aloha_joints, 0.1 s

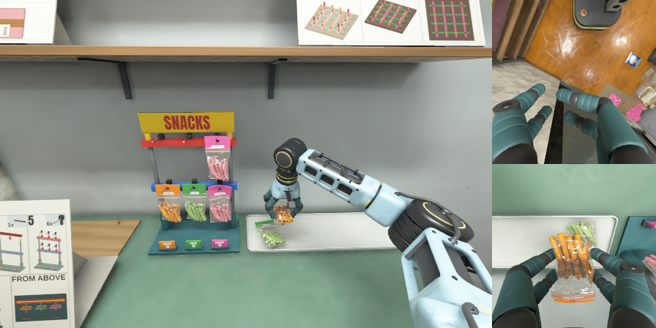R joints 73 71 -59 92 75 -97 -41, 508 -448 143, 17 -12 -98, 53 85 -1, 43, tips 18 -29 132, 19 30 131, -19 30 131, -19 -30 131. L joints 82 103 -61 104 98 -115 2, 300 522 207, -10 -1 -100, -100 1 10, 18, tips 19 -15 116, 19 -49 131, -19 -43 131, -19 -7 118. Torso joints 634. Base. Head -34 24. Camera 129 -52 549, 76 -51 -41, -56 -83 0
[1.433, 1.801, -1.071, 1.816, 1.711, -2.012, 0.039, 0.16, 0.019, -0.015, 0.116, 0.019, -0.049, 0.131, -0.019, -0.043, 0.131, -0.019, -0.007, 0.118, 1.271, 1.247, -1.028, 1.610, 1.308, -1.699, -0.722, 0.39, 0.018, -0.029, 0.132, 0.019, 0.030, 0.131, -0.019, 0.030, 0.131, -0.019, -0.030, 0.131, 0.634, 0.000, 0.000, 0.000, -0.594, 0.420]

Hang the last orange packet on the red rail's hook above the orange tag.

[1.433, 1.800, -1.071, 1.815, 1.710, -2.011, 0.039, 0.16, 0.019, -0.014, 0.116, 0.019, -0.048, 0.132, -0.019, -0.043, 0.132, -0.019, -0.007, 0.118, 1.278, 1.317, -1.004, 1.910, 1.171, -1.647, -0.514, 0.36, 0.018, -0.028, 0.131, 0.019, 0.028, 0.132, -0.019, 0.028, 0.132, -0.019, -0.029, 0.132, 0.634, 0.000, 0.000, 0.000, -0.592, 0.421]
